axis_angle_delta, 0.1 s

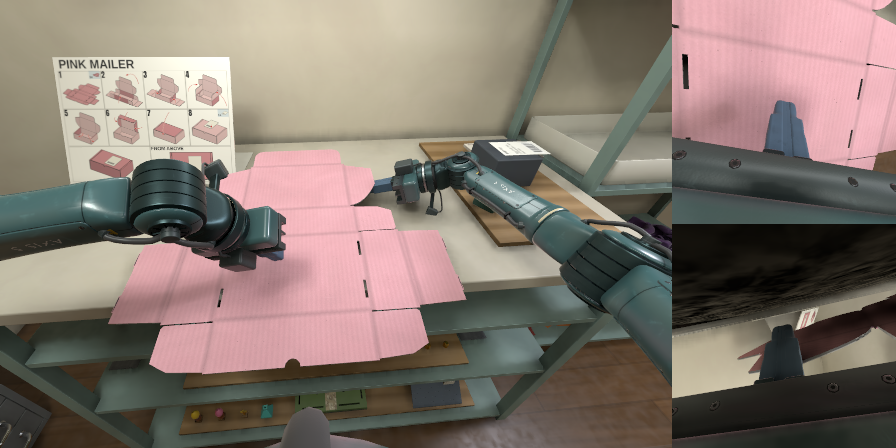R 679 -128 885, 33 87 -36, -94 35 0, 0. L 450 63 914, 46 -33 -82, -18 -94 28, 0. Base. Camera 115 -7 1237, 78 -7 -63, -8 -100 0

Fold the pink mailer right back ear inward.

right position: 0.0 0.0 0.0
left position: 0.7 0.0 -2.2; rotation: -0.15 -0.97 -0.17 1.7
base: 0.0 0.0 0.0
